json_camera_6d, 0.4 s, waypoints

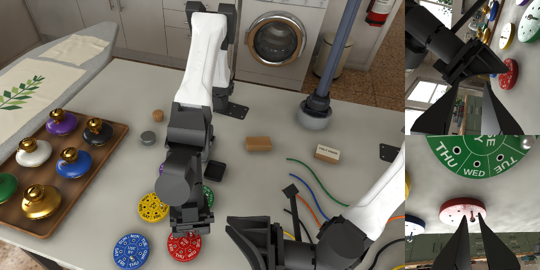R -26 209 597, 5 96 28, 99 -8 8, 18. L 58 176 539, -99 -12 10, -1 69 72, 36. Camera 604, 0 -70 -72
{"right": {"position": [-0.026, 0.209, 0.597], "rotation": [-0.096, -0.273, 0.957, 0.994, -0.075, 0.079], "gripper": 0.018}, "left": {"position": [0.058, 0.176, 0.539], "rotation": [0.157, -0.713, 0.683, -0.005, 0.691, 0.723], "gripper": 0.036}}

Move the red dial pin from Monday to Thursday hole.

{"right": {"position": [-0.025, 0.210, 0.597], "rotation": [-0.095, -0.275, 0.957, 0.994, -0.077, 0.077], "gripper": 0.000}, "left": {"position": [0.058, 0.176, 0.539], "rotation": [0.159, -0.714, 0.682, -0.004, 0.691, 0.723], "gripper": 0.036}}
